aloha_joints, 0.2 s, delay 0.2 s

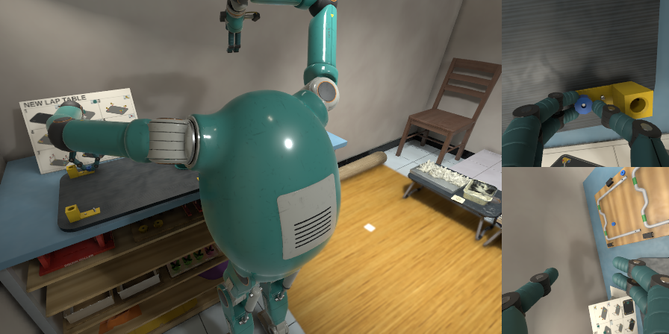R joints 155 63 -82 116 96 -104 -83, 397 -127 1340, 75 -24 -62, -59 18 -78, 69, tips 0 -44 145, 12 43 147, -12 43 147. L joints 79 62 -65 54 -95 86 85, 583 453 889, -1 7 -100, 23 97 7, 15, tips 0 17 144, 12 -16 146, -12 -15 146. Torso joints 467. Base. Camera -548 377 1466, 72 -44 -54, -53 -85 -1
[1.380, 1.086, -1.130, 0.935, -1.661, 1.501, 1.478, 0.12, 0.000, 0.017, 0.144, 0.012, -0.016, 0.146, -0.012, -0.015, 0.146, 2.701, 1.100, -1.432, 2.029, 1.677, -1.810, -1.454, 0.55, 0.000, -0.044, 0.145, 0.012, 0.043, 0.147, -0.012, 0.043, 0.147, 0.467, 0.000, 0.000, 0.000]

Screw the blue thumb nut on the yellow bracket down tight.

[1.392, 1.083, -1.150, 0.934, -1.656, 1.497, 0.596, 0.00, 0.000, 0.004, 0.139, 0.012, -0.006, 0.142, -0.012, -0.005, 0.143, 2.701, 1.101, -1.431, 2.029, 1.678, -1.810, -1.453, 0.55, 0.000, -0.044, 0.145, 0.012, 0.043, 0.146, -0.012, 0.043, 0.146, 0.467, 0.000, 0.000, 0.000]
